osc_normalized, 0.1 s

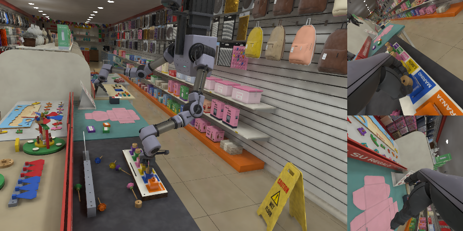R 541 -698 328, -35 -46 -82, 62 -77 16, 96, tips 15 -12 123, 26 105 124, 5 106 125, -16 106 122, -40 102 103. L 386 373 89, 0 0 -100, 13 99 0, 25, tips 16 -27 124, 22 -66 125, 5 -68 125, -12 -43 56, -28 -40 51. Base. Camera 735 1451 745, -38 -88 -28, -92 37 8

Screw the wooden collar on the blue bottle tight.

[0.000, 0.000, 0.000, 0.000, 0.000, 0.000, -1.00, 0.000, 0.000, 0.000, 0.000, 0.000, 0.000, 0.000, 0.000, 0.000, 0.000, 0.000, 0.000, 0.000, 0.000, 0.000, 0.000, 0.000, -0.003, 0.000, 0.000, 0.000, 0.78, 0.002, 0.091, 0.038, 0.003, -0.043, 0.015, 0.000, -0.047, 0.020, 0.000, 0.000, 0.000, 0.000, 0.000, 0.000, 0.000, 0.000, 0.000]
